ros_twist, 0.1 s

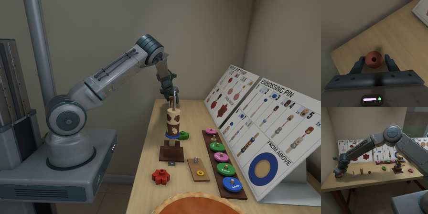R 449 615 28, 30 48 -83, 85 -53 0, 62. Camera 375 -569 409, 0 94 -34, 100 1 3

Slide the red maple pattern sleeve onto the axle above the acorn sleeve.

twist: {linear: {x: 0.000, y: 0.000, z: 0.000}, angular: {x: 0.00, y: 0.00, z: 0.00}}
gripper: {position: 0.033}
